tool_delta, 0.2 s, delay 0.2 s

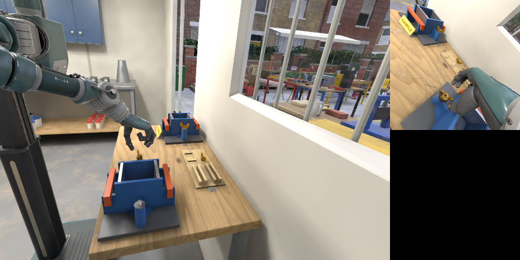R -185 325 622, 2 100 2, 80 -3 60, 41, tips 15 19 124, 24 75 125, 7 75 125, -10 40 65, -21 39 58. Base. Camera 478, 2 38 93, 100 -6 0

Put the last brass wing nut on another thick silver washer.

R493568509470484507496t500501500i500498500m500498500r500500500l501500501 B500500500
